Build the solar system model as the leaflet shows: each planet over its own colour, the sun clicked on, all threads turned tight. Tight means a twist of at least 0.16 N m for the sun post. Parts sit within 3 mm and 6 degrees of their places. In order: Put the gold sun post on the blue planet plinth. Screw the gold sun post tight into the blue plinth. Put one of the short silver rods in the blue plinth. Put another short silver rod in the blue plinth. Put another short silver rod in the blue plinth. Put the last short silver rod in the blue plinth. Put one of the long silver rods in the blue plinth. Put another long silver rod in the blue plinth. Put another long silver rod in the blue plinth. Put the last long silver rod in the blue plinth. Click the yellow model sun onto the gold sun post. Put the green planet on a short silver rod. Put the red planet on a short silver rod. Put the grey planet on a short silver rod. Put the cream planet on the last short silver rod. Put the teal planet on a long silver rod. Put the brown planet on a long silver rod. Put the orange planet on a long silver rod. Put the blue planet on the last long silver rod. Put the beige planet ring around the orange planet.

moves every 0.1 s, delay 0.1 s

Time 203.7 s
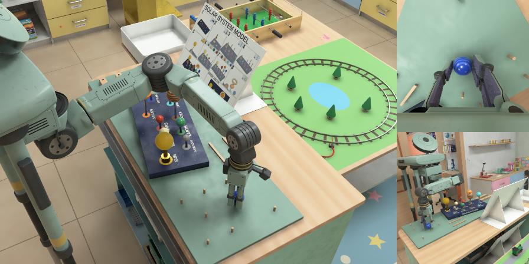C544 R525746434500600500466500406038e466683503

hold
hold
hold
hold
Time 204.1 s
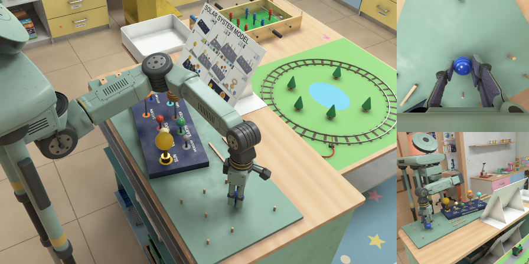C544 R525746434500600500466500406037e466683503

hold
R500487500
R499474503
R492466513
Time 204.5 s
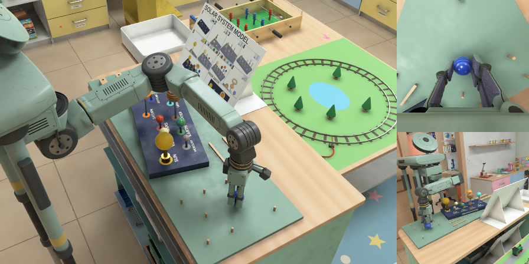C544 R525743434500600500466500406036e466680503

R484468526
R476472537
R472477544
R470480547
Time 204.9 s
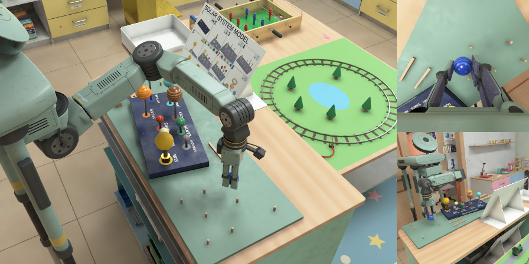C544 R518731445501600499466500406036e455674515

R469481548e460494534
R469481547e460497531
R470482547
R470482547
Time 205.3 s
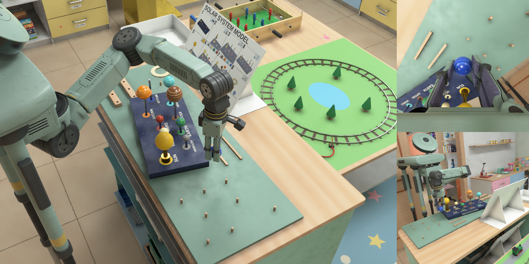C544 R505722465501600499466500406036e437672528

R470482547501499501500
R470481548
R470481547
R470481548
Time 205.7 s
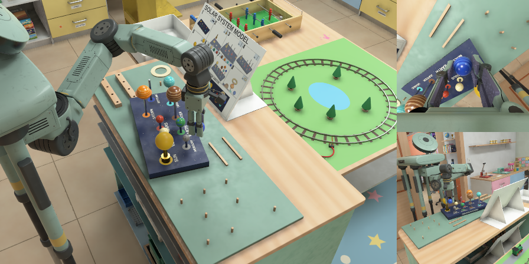C544 R494716482501600500467500406036e423671535

R469481548
R469481548
R470481547500500501500e457496504
R470482547e455491500
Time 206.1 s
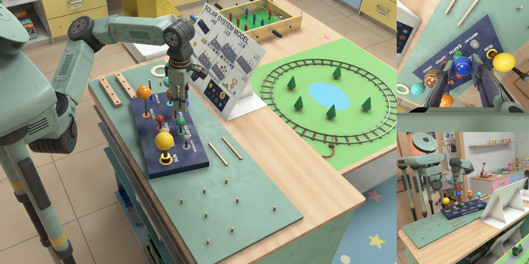C544 R482708502501600500467500406036e404672541

R469481548e459492498
R470480548e463497498
R470481547e464490493
R470482548e466488491
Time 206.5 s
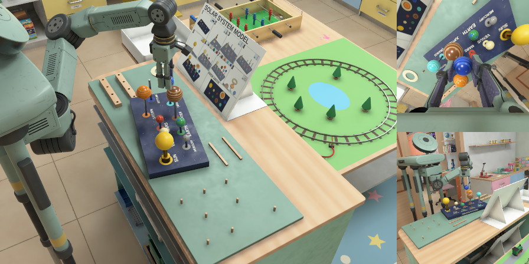C544 R469700521501600500467500406036e386670541

R470482546e473495494
R471486546e477500496
R473494543e477494492
R479510533e479497493
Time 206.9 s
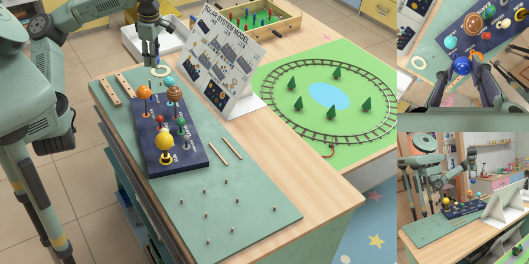C544 R457693540501600499467500406036e374668538

R486527521
R494541510
R499546504
R500541500
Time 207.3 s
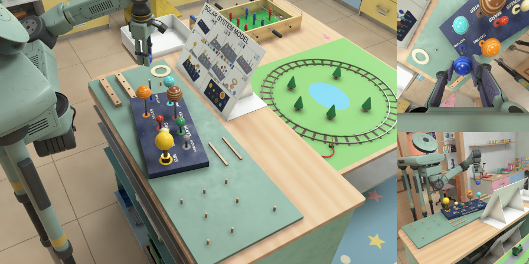C544 R451702551500600500467500406036e366671537

R500533499
R500519499
R500507500
hold
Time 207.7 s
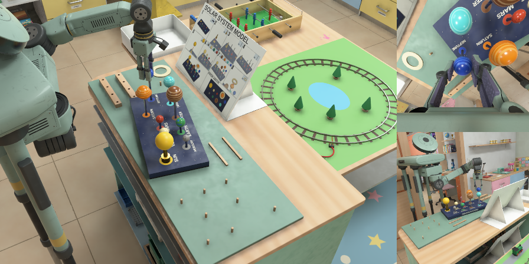C544 R451716551500600500467500406036e364677539

hold
hold
R501500500
R501502501
R501503501
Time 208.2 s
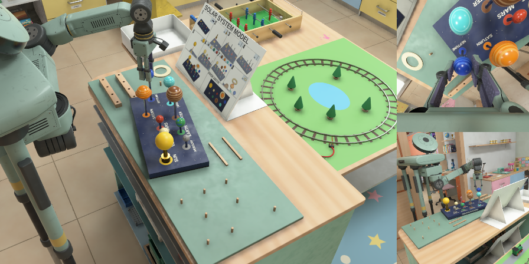C544 R451716551500600500467500406036e364678539

R501505501
R500505500
R500506500
R500506500
